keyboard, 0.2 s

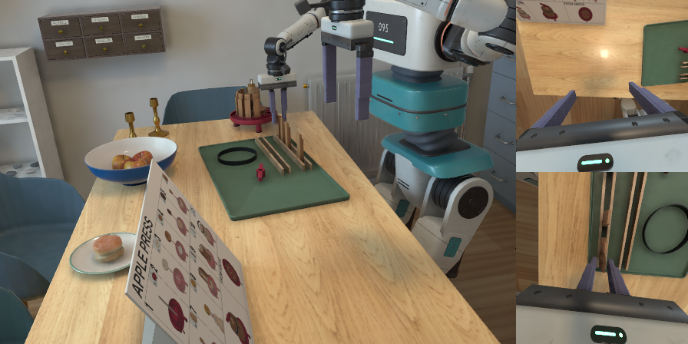R 42 545 1726, 0 100 0, -98 0 -20, 26. L 158 284 971, 0 100 0, -30 0 95, 128. Base. Camera 640, -3 40 92, 100 6 0

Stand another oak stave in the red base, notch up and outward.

R> f6
